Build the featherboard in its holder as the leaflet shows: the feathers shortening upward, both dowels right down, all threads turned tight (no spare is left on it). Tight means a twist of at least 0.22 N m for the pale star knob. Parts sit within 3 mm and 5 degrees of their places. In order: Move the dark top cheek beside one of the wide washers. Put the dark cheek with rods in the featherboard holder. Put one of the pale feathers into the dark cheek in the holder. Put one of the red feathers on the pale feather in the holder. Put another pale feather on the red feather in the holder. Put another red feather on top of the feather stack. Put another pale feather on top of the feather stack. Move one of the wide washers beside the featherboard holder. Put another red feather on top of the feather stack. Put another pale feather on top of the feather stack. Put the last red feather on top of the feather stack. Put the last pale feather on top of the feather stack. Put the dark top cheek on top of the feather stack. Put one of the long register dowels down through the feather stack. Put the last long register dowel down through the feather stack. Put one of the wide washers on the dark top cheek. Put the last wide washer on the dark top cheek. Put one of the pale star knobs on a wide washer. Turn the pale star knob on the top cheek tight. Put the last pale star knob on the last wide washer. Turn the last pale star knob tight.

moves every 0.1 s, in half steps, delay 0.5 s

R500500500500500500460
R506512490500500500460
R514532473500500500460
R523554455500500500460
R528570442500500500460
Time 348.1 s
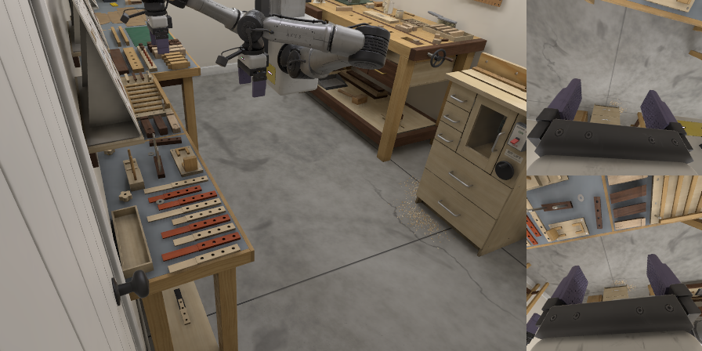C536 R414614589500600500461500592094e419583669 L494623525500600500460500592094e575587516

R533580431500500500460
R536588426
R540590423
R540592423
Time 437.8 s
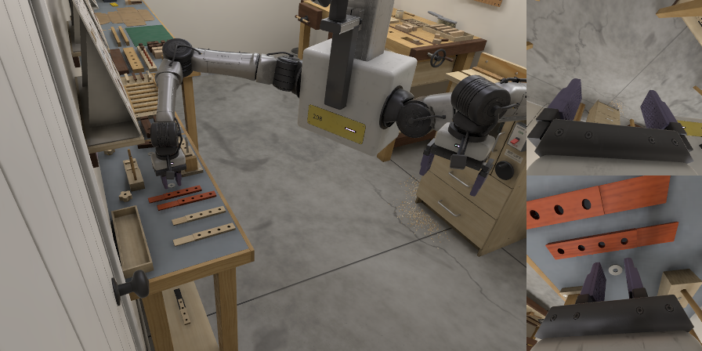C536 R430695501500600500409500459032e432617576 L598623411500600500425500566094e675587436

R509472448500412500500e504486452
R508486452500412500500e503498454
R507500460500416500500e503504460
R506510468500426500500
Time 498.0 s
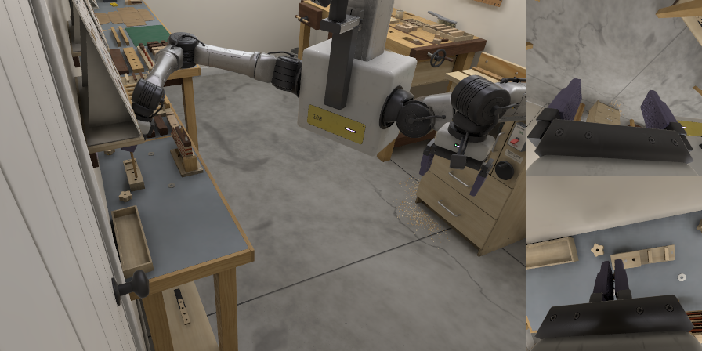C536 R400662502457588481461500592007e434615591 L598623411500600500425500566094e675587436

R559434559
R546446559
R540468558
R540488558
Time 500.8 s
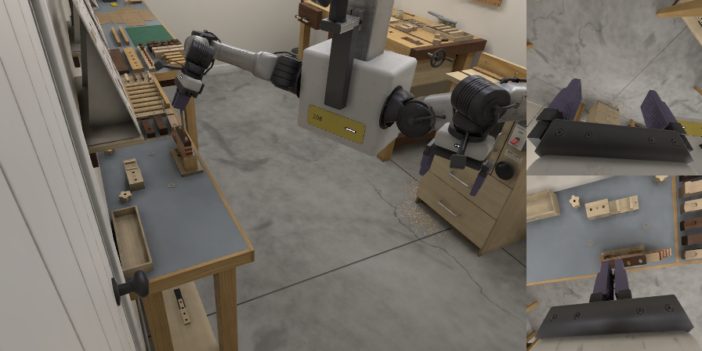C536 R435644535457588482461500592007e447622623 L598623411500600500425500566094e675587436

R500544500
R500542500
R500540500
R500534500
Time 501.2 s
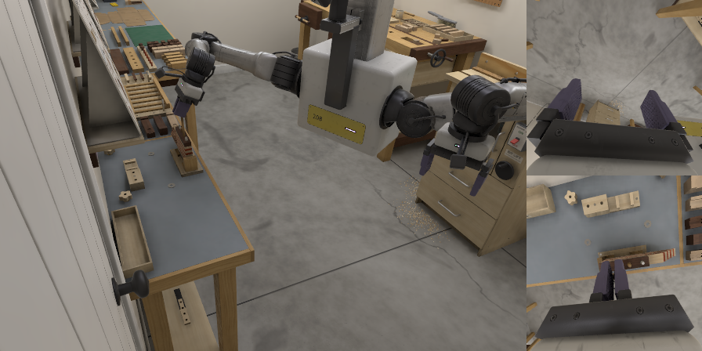C536 R435651535457588482461500592007e447623624 L598623411500600500425500566094e675587436

R500522500
hold
hold
hold
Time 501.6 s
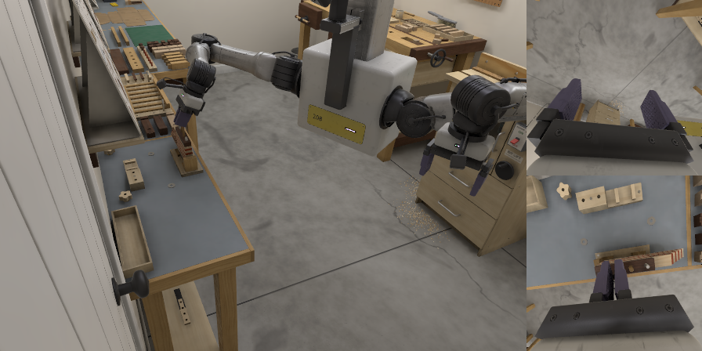C536 R435659535457588482461500592007e448625625 L598623411500600500425500566094e675587436

R500502500
R500506500
R500510500
R500512500
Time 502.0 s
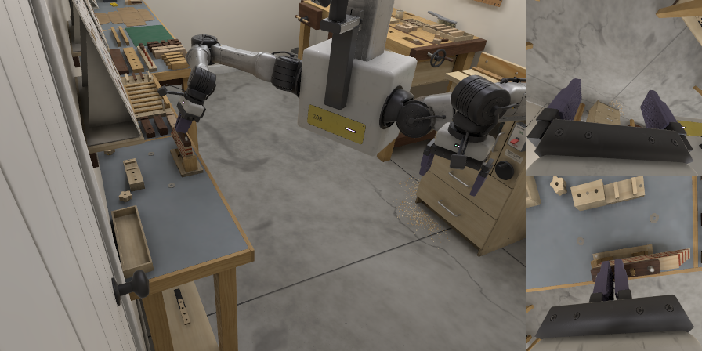C536 R435665535457588482461500592007e448626625 L598623411500600500425500566094e675587436

R500512500
R500512500
R500510500
hold
hold
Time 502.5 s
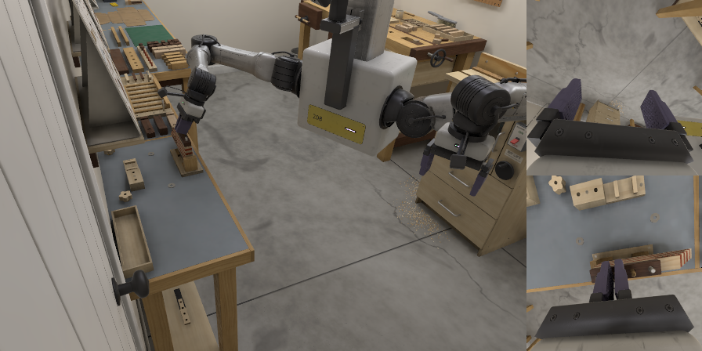C536 R435666535457588482461500592007e448626625 L598623411500600500425500566094e675587436

R502500501
hold
hold
hold
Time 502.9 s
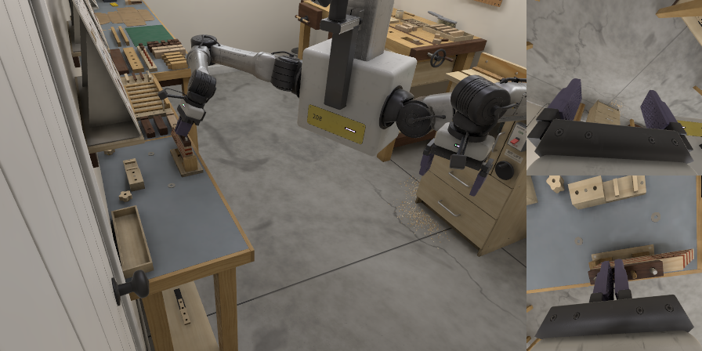C536 R435667535457588481461500592007e448627625 L598623411500600500425500566094e675587436

R500500500500500500510
hold
hold
hold
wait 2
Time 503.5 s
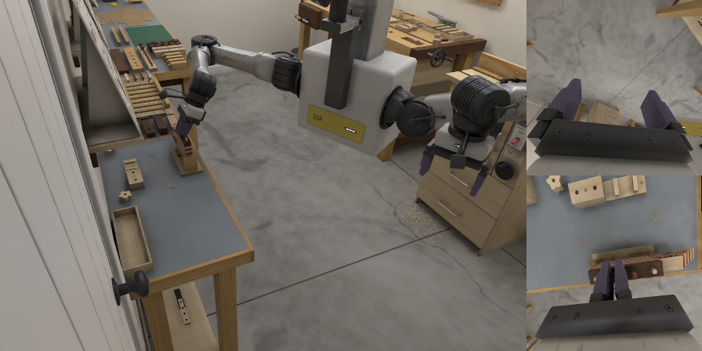C536 R435667535457588481461500592007e448627625 L598623411500600500425500566094e675587436

hold
R500486500
R500472500
R500472500
hold
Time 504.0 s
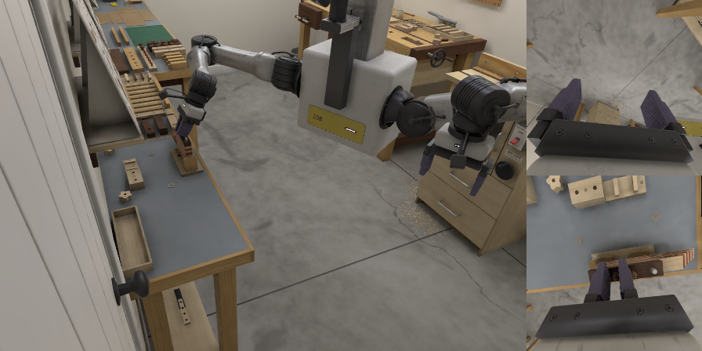C536 R435667535457588482461500592017e448627625 L598623411500600500425500566094e675587436

hold
hold
R495486502501508496515
R489472506503516493500
R479470511503530486500
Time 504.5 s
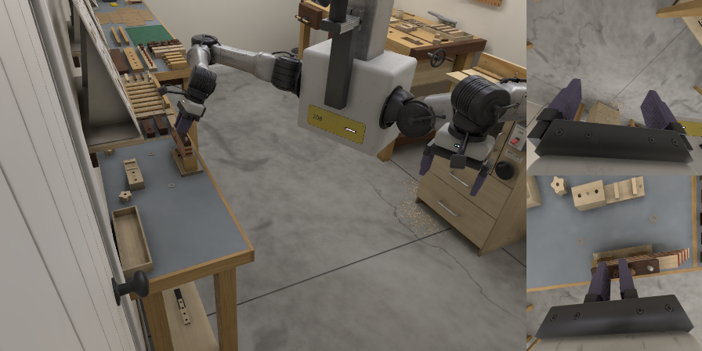C536 R435663535457588481461500592017e448626625 L598623411500600500425500566094e675587436

R469484518505540482500
R453502527504548478500
R440520533502550477500
R425542539501556475500
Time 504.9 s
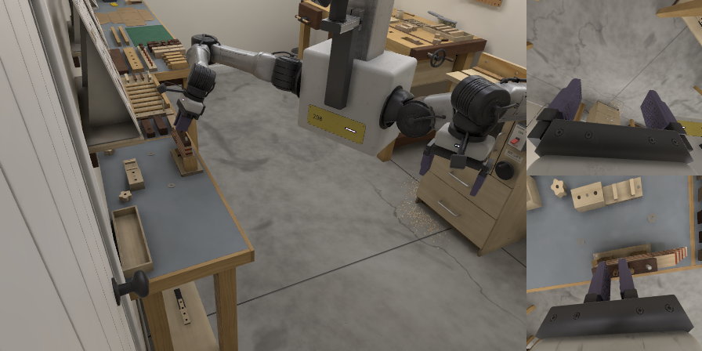C536 R434661535458589483464500593017e448626625 L598623411500600500425500566094e675587436

R414560544497560473500
R412574543494564472500
R420580540492564471500
R440580533490558477500
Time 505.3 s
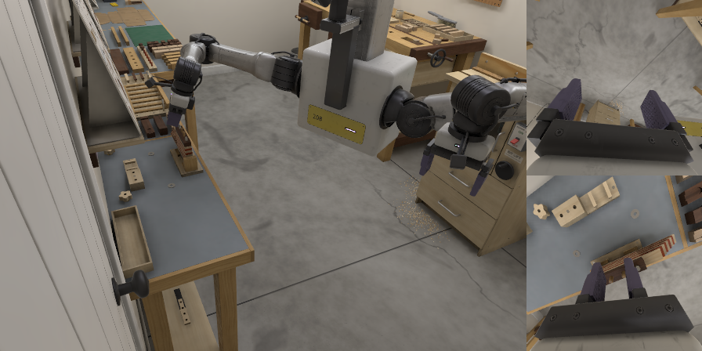C536 R427659539467594497492501600032e446624622 L598623411500600500425500566094e675587436

R460574521489548483500
R480562512491530490500
R492546503495512496500
R497524501
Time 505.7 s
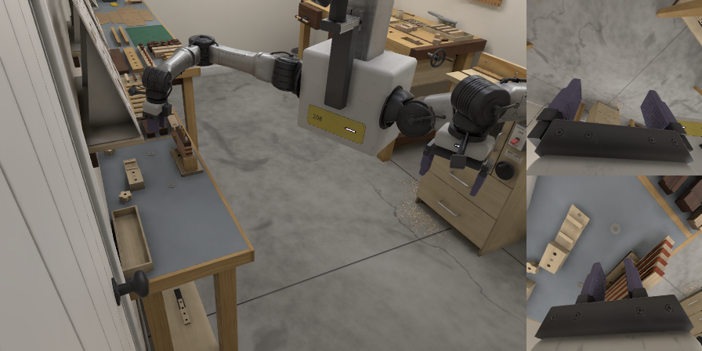C536 R412670547484599504529501596032e446626622 L598623411500600500425500566094e675587436

R498508499500500500500
R500500500
hold
hold
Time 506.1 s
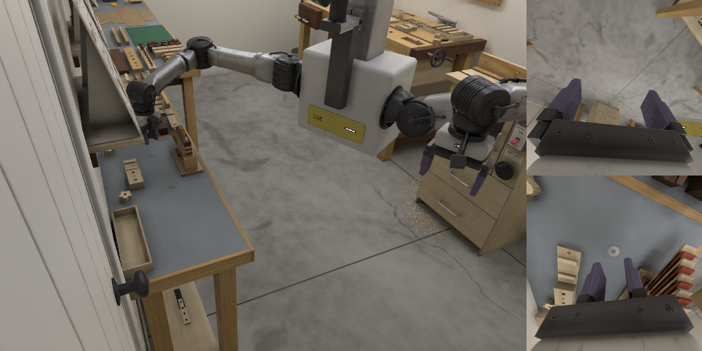C536 R402686552500600500560500580032e445628620 L598623411500600500425500566094e675587436

hold
hold
R500528500
R498556499
R501560498e492502488
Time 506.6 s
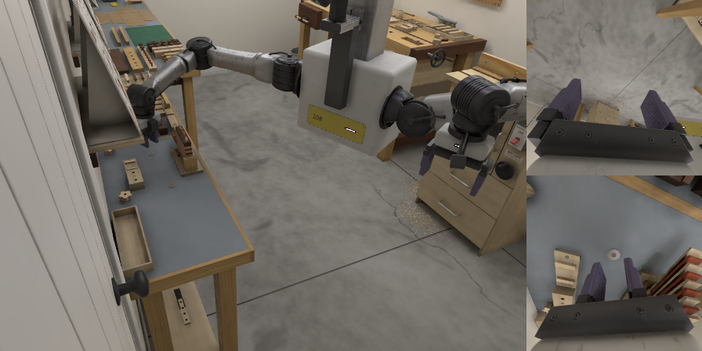C536 R402688552500600500560500580032e445628620 L598623411500600500425500566094e675587436

R501542498e493500491
R500522500e497500497
Re498502499
hold
hold
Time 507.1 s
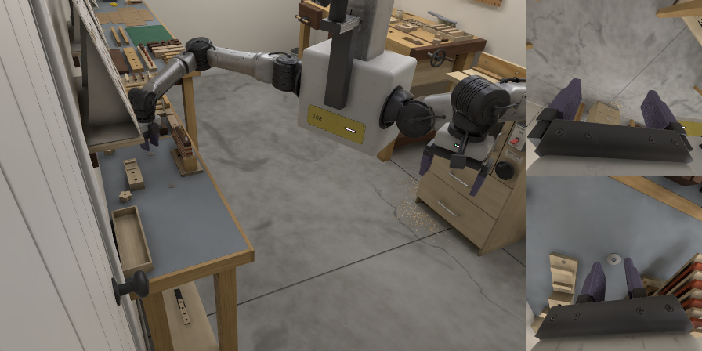C536 R402691552500600500560500580032e445629619 L598623411500600500425500566094e675587436

R500500500500500500488
hold
hold
hold
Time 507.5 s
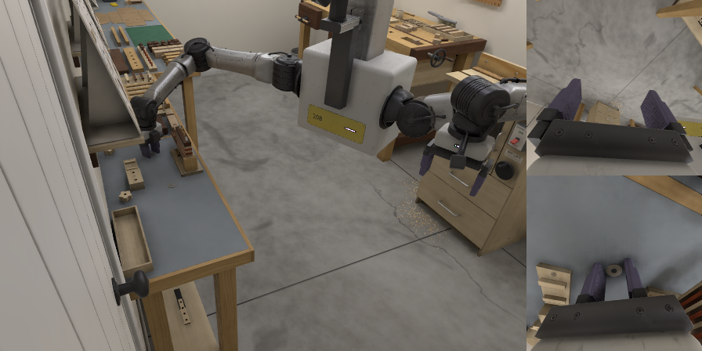C536 R402699552500600500560500580032e444629618 L598623411500600500425500566094e675587436

hold
hold
R500498500
R499482502500502500500
R497460501500506500500
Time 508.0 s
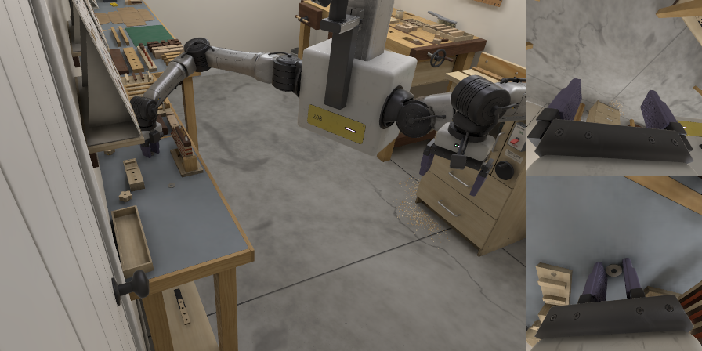C536 R402699552500600500560500580024e444629618 L598623411500600500425500566094e675587436

R497436501500514500500
R504420500500520500500
R522410498500524500500
R543406495500526500500
R569406494501526498500
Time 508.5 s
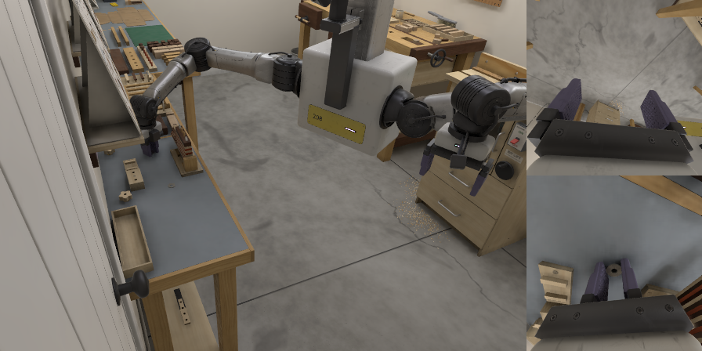C536 R402698552500600500561500579023e444629618 L598623411500600500425500566094e675587436

R586412493501524498500
R591430492501524498500
R585452490501526498500
R569480493501528498500
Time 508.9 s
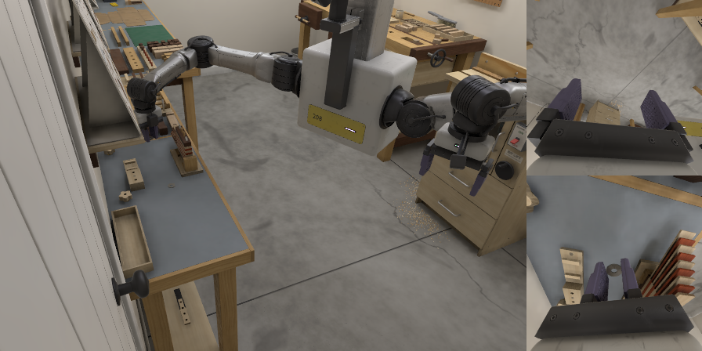C536 R404682552500600500570501571023e446627621 L598623411500600500425500566094e675587436

R554502493501526498500
R534522496501522498500
R519528496500516500500
R507522498
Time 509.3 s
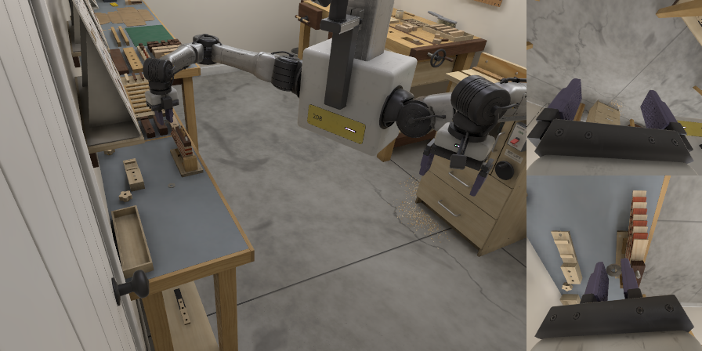C536 R419665550499600500582501558023e449626626 L598623411500600500425500566094e675587436

hold
hold
hold
hold
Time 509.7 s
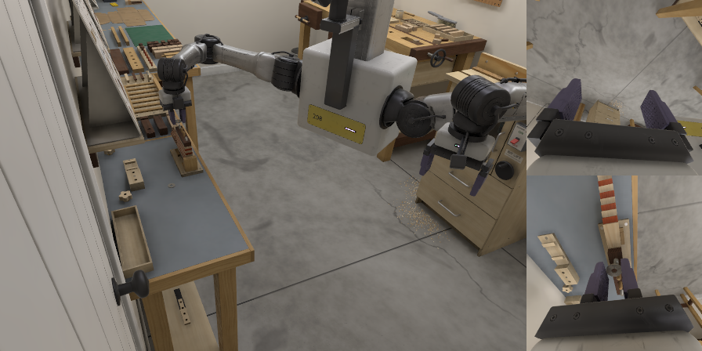C536 R431665549500600501591500540023e450627628 L598623411500600500425500566094e675587436

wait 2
R498500499
R497502501
R497506501
R500510500
R500508500
hold
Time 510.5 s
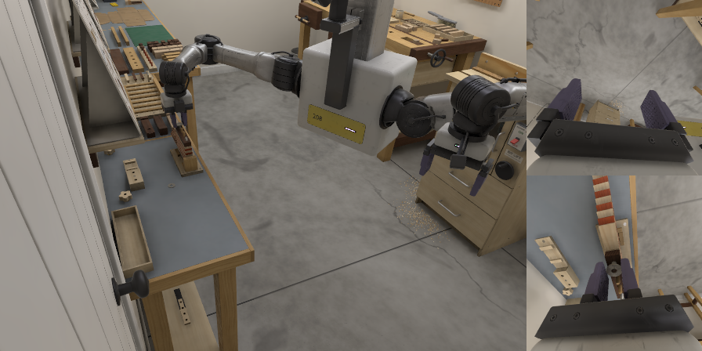C536 R432667549500600500592500539023e451627628 L598623411500600500425500566094e675587436

hold
R500500500
hold
R500508500
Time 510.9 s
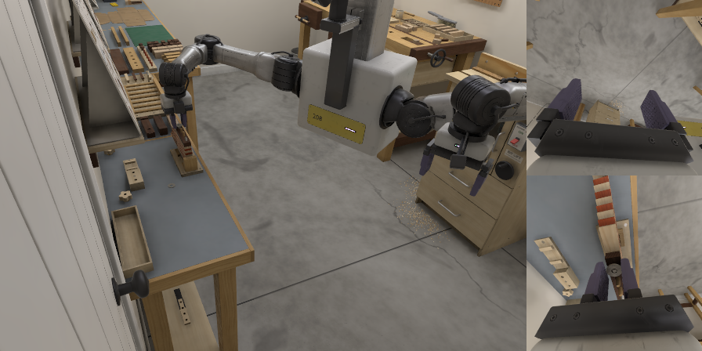C536 R431668549500600500592500539023e451627628 L598623411500600500425500566094e675587436

R500514500
R500512500
hold
R500500500
hold
R500500500500500500510
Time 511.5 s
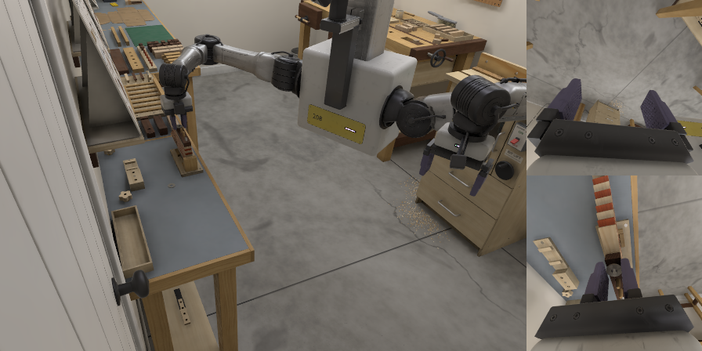C536 R431668549500600500592500539023e451627628 L598623411500600500425500566094e675587436

R500500500500500500509
hold
hold
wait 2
R500496500
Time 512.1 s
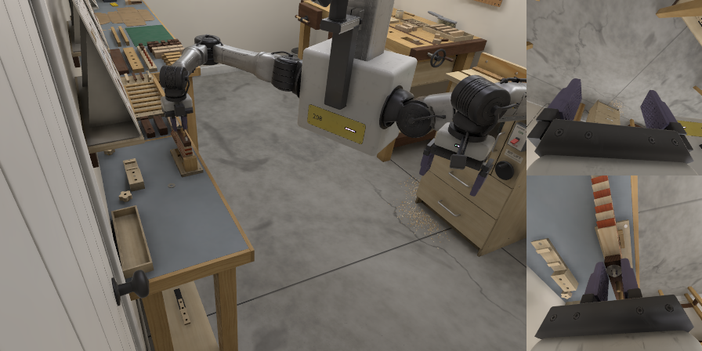C536 R431670549500600500592500539023e451627628 L598623411500600500425500566094e675587436

R500480500
R499460497
R498454489
R497458475
R497468454
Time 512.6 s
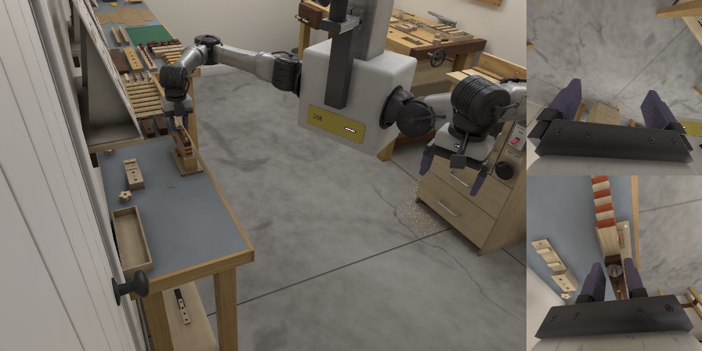C536 R431670549500600500592500539032e451627628 L598623411500600500425500566094e675587436

R496478434e462474442 Le498500499
R493496418
R489514412
R491544407
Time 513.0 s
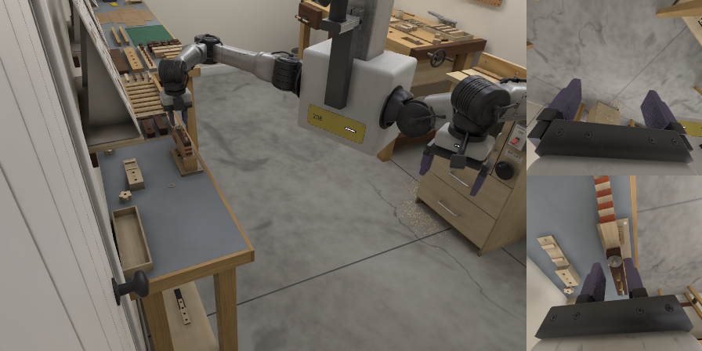C536 R431665549500600500592500539032e450626627 L598623411500600500425500566094e675587436

R493566403
R496582406
R499586414e474506413
R501582430
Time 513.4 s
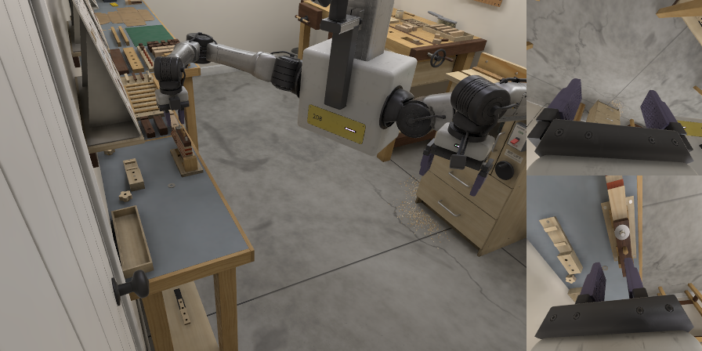C536 R431659538500600500592500539032e443622616 L598623411500600500425500566094e675587436

R499570446
R500554466
R501538481
R500520494
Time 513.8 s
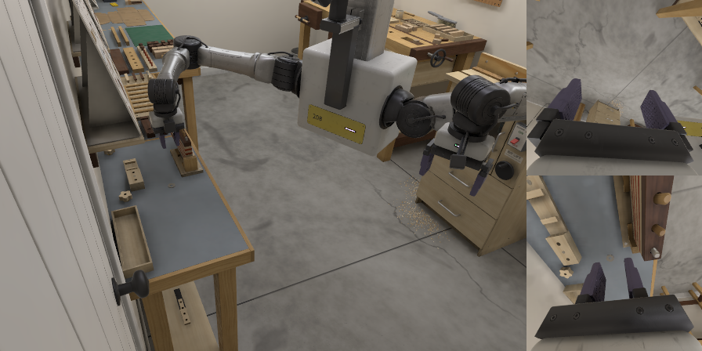C536 R429669519500600501592500539032e435621598 L598623411500600500425500566094e675587436

hold
hold
R500500500
hold
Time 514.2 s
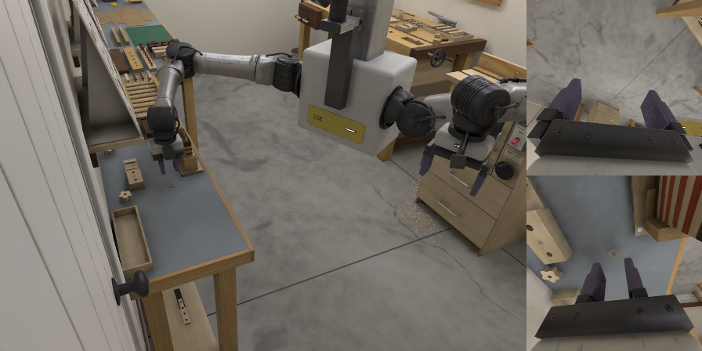C536 R429685505500600501592500539032e432623585 L598623411500600500425500566094e675587436

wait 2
R500528500
R500556500
R502562501
R501542498
R498522499
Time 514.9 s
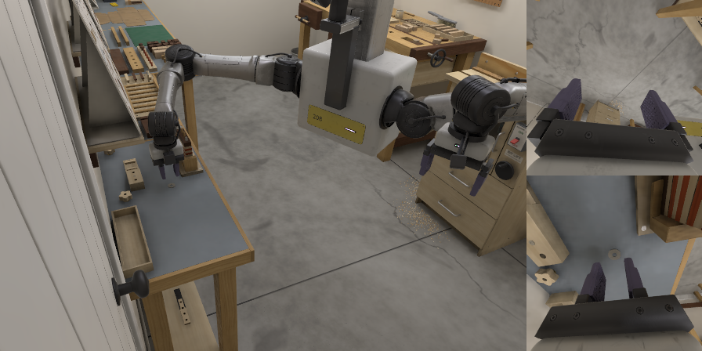C536 R429688504500600500592500539032e432624584 L598623411500600500425500566094e675587436

hold
hold
R502500501500500500488
hold
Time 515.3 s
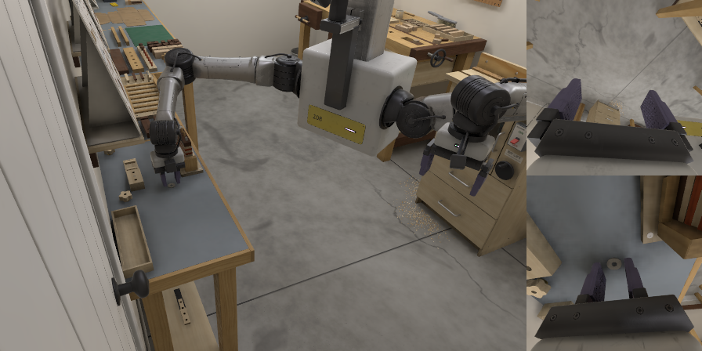C536 R429695504500600500592500539032e432628583 L598623411500600500425500566094e675587436

hold
hold
R500498500
R499476502
R500450504
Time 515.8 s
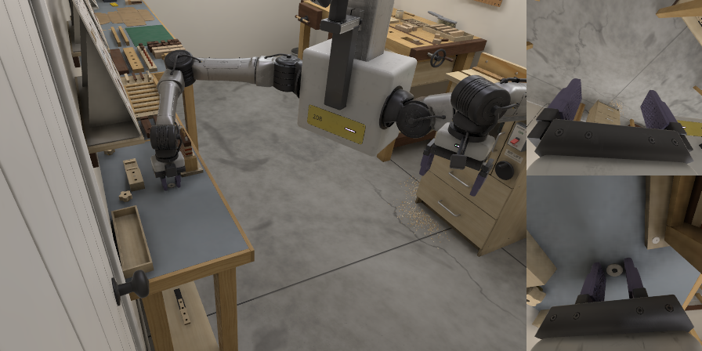C536 R429699504500600500592500539032e432629582 L598623411500600500425500566094e675587436

R505422510e504466523
R509406521e506464534
R515394534e510464547
R521392547e514466557
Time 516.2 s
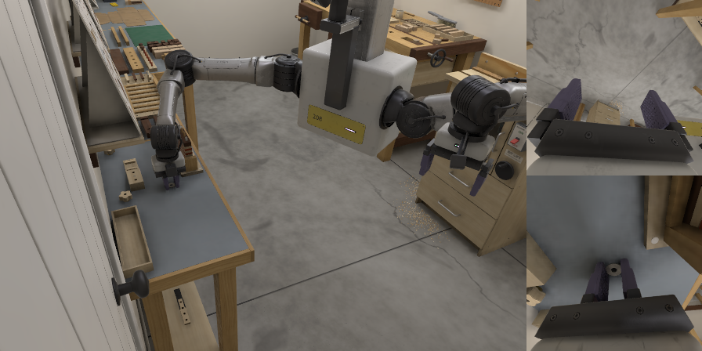C536 R429699504500600500592500539022e432629582 L598623411500600500425500566094e675587436

R524402554
R527420558
R525446557
R525472552
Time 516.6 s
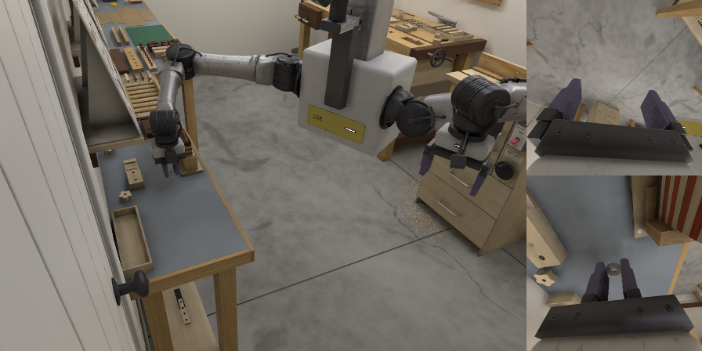C536 R430685506500600500592500539022e432623587 L598623411500600500425500566094e675587436

R524498550
R521514545
R514526531
R507528516
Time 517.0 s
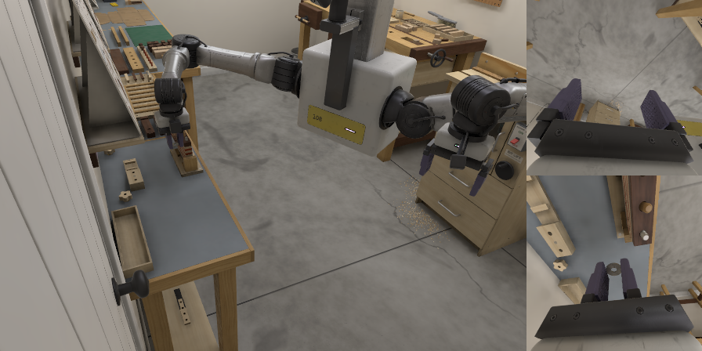C536 R434665517500600500592501539022e436618598 L598623411500600500425500566094e675587436

R503518503
R500508500
hold
hold
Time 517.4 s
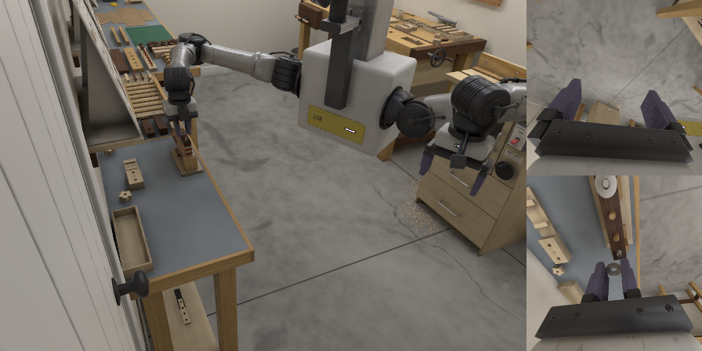C536 R439663527500600500592500539022e439620609 L598623411500600500425500566094e675587436

hold
hold
hold
R500502500
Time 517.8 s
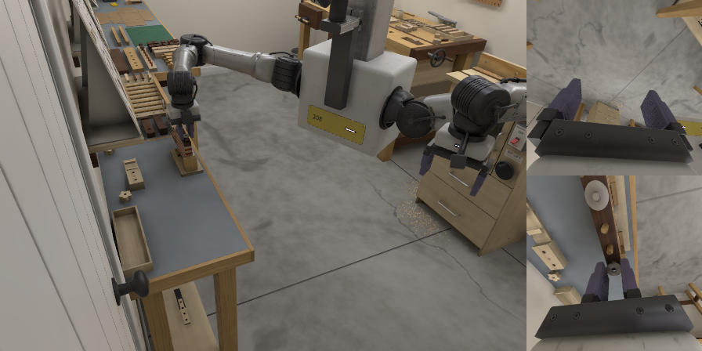C536 R440666529500600500592500539022e440622610 L598623411500600500425500566094e675587436

R500506500
R500508500
R500508500
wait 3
R500508500
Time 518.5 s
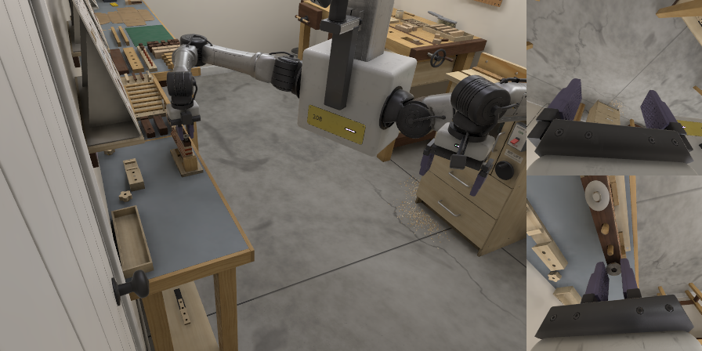C536 R440667529500600500592500539022e440622610 L598623411500600500425500566094e675587436

R500514500
R500512500
hold
hold
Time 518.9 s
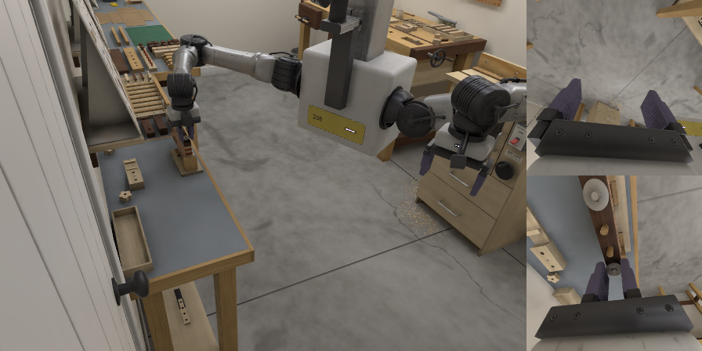C536 R440668529500600500592500539022e440622610 L598623411500600500425500566094e675587436

hold
R500500500500500500524
hold
hold
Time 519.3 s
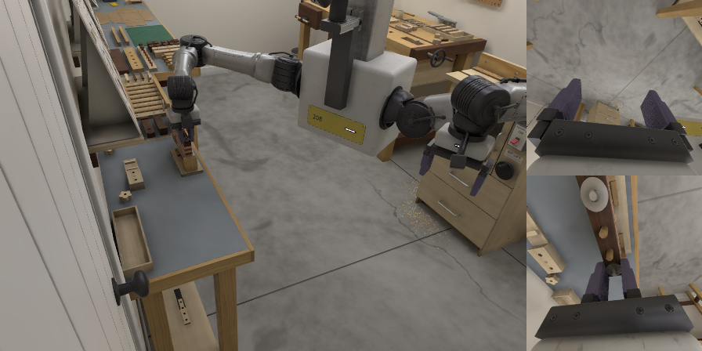C536 R440670529500600500592500539022e440623610 L598623411500600500425500566094e675587436

hold
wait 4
R500488500
R499470502
R490460505500494500500
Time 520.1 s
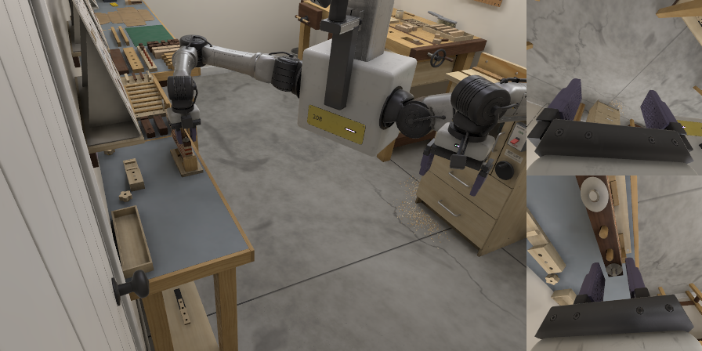C536 R440670529500600500592500539040e440623610 L598623411500600500425500566094e675587436

R473462509502482501500
R452470518505466504500
R433476528507450505500
R420486535509438505500e508494514
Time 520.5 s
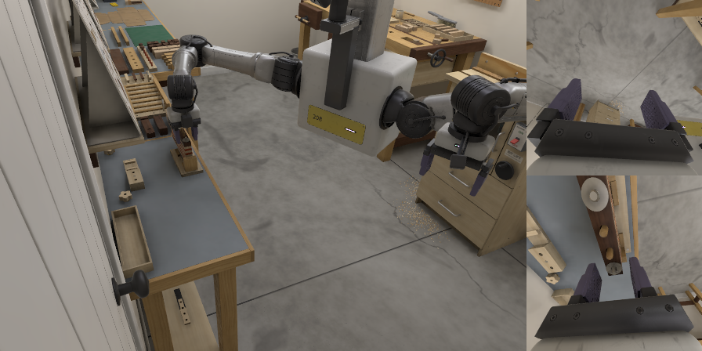C536 R440668529500600500592500539046e440623610 L598623411500600500425500566094e675587436

R416498540510430508500
R417518543506428511500
R421542549506426511500
R418562550506426513500
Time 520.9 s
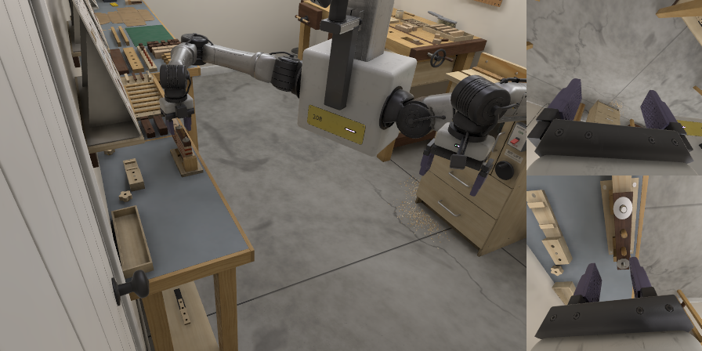C536 R433661531498600502584500554046e440621611 L598623411500600500425500566094e675587436

R411572547504426512500
R401570539502428511500
R390560528499430513500
R381546518499434513500
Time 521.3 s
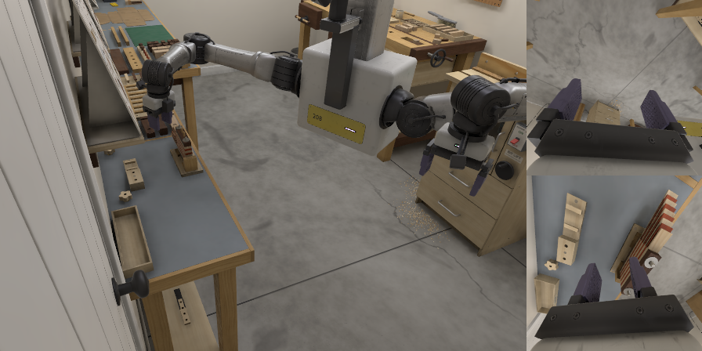C536 R418661538492600505555500584046e442622615 L598623411500600500425500566094e675587436

R375534512498438512500
R384524506496444511500
R398518503496452509500e477496455
R425518501497464507500e480496458 Le500498500
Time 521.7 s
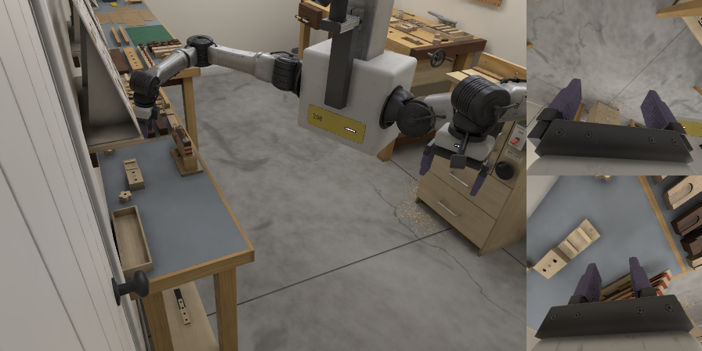C536 R400674548483599501506500600046e445626620 L598623411500600500425500566094e675587436

R449518498498478506500
R475516499499490504500
R490508498499496502500
hold
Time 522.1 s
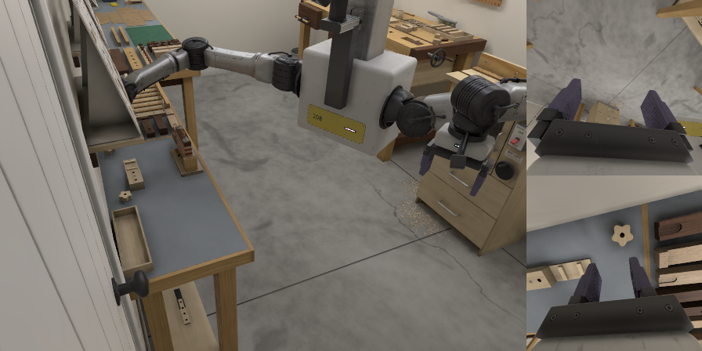C536 R374682551478597489459501591046e442627614 L598623411500600500425500566094e675587436

hold
R500500500
hold
hold
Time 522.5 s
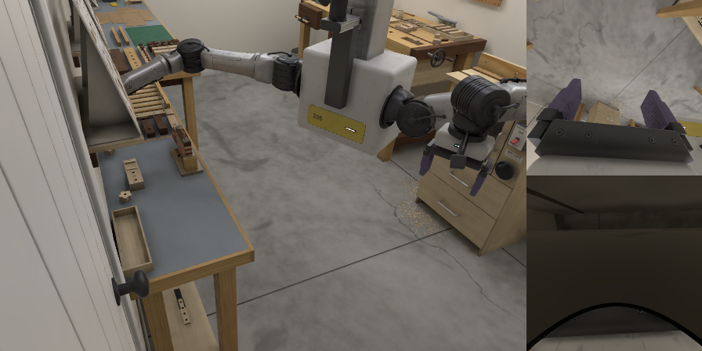C536 R365686551477596485446500584046e439626608 L598623411500600500425500566094e675587436

hold
R500526500
R501550498
R503556499
R503540499
R499522502
